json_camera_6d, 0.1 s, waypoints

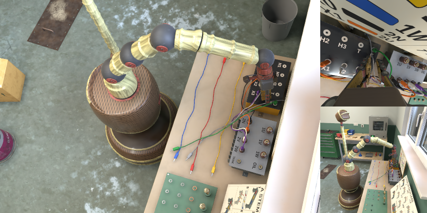R 494 -35 1731, 26 58 77, 3 80 -60, 18. Camera 1788, -17 -36 -92
{"arm": {"position": [0.494, -0.035, 1.731], "rotation": [0.964, -0.185, -0.191, 0.033, 0.797, -0.603], "gripper": 0.018}}

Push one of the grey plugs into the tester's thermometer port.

{"arm": {"position": [0.499, -0.027, 1.746], "rotation": [0.964, -0.185, -0.191, 0.033, 0.796, -0.604], "gripper": 0.019}}
